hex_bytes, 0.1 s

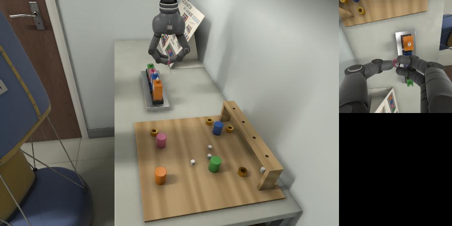R 17 359 764, 5 100 1, -100 5 2, 6, tips 0 -16 159, 15 12 160, -15 12 160. Base. Camera 531, 3 62 78, 100 -5 0

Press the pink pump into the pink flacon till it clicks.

7048937FE7E1801779FFF800800800800800800800800800800800800
